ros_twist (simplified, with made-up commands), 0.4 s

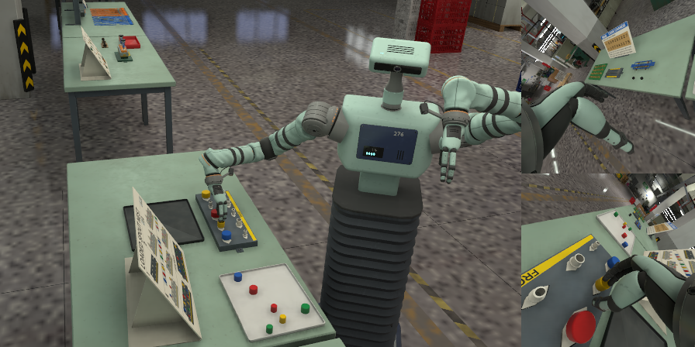R 206 -539 59, 2 -1 -100, 86 51 2, 32, tips 13 16 105, 18 60 105, 4 61 104. L 521 124 484, 0 0 -100, -100 0 0, 81, tips 13 10 103, 18 -89 104, 3 -90 105. Base. Camera 1807 -102 1056, -88 -16 -44, -20 98 4

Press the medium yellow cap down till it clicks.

right_twist: {linear: {x: 0.088, y: 0.052, z: 0.071}, angular: {x: 0.00, y: 0.00, z: 0.00}}
right_gripper: {position: 0.060}
right_thumb: {thumb_x: 0.000, thumb_y: -0.009, thumb_z: 0.000}
right_index: {index_x: 0.001, index_y: 0.008, index_z: -0.001}
right_middle: {middle_x: -0.002, middle_y: 0.017, middle_z: -0.001}
left_twist: {linear: {x: 0.004, y: -0.007, z: -0.001}, angular: {x: 0.00, y: 0.00, z: 0.00}}
left_gripper: {position: 0.081}
left_thumb: {thumb_x: 0.000, thumb_y: 0.000, thumb_z: 0.000}
left_index: {index_x: 0.000, index_y: 0.000, index_z: 0.000}
left_middle: {middle_x: 0.000, middle_y: 0.000, middle_z: 0.000}
cmd_vel: {linear: {x: 0.000, y: 0.000}, angular: {z: 0.000}}
